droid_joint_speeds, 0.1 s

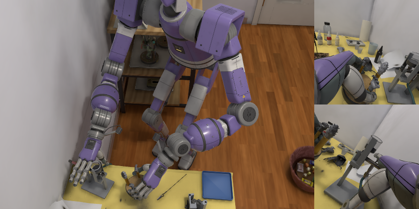R joints 55 11 -34 82 -2 -33 28, 649 -26 723, 46 17 -87, 84 23 49, 96, tips 47 -31 111, 26 149 89, 4 153 102, -18 145 97. L joints 50 38 -34 99 19 -36 85, 598 141 749, 35 -65 -67, -90 -43 -6, 61, tips 16 -10 123, 20 -86 125, 4 -86 125, -12 -98 121. Torso joints 347. Base. Camera 1001 507 1827, -54 -35 -76, -54 84 0

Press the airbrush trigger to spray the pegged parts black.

[0.00, 0.00, 0.00, 0.00, 0.00, 0.00, 0.00, 0.00, 0.000, 0.000, 0.000, 0.000, 0.000, 0.000, 0.000, 0.000, 0.000, 0.000, 0.000, 0.000, 0.08, -0.02, -0.03, -0.11, 0.06, 0.04, -0.05, 0.52, 0.000, 0.000, 0.000, 0.000, 0.000, 0.000, 0.000, 0.000, 0.000, 0.000, 0.000, 0.000, 0.001, 0.000, 0.000, 0.00]
